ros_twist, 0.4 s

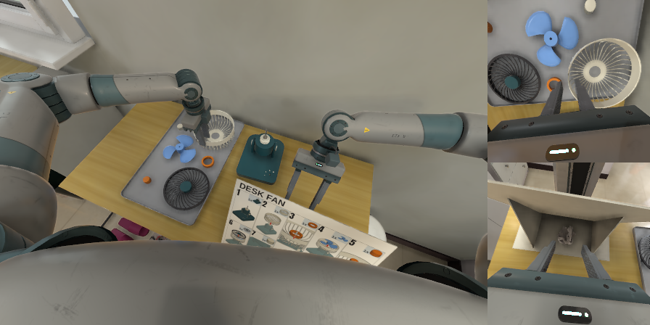R 319 -146 929, -56 19 -81, 33 95 0, 66. L 571 214 879, 0 0 -100, 98 -22 0, 31. Base. Head 6 60. Camera 122 7 1510, 49 5 -87, 10 -99 0

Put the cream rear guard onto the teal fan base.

right_twist: {linear: {x: 0.000, y: 0.000, z: 0.000}, angular: {x: 0.00, y: 0.00, z: 0.00}}
right_gripper: {position: 0.066}
left_twist: {linear: {x: 0.001, y: 0.001, z: -0.054}, angular: {x: 0.00, y: 0.00, z: 0.00}}
left_gripper: {position: 0.031}
cmd_vel: {linear: {x: 0.000, y: 0.000}, angular: {z: 0.000}}
head: {pan: 0.00, tilt: 0.00}
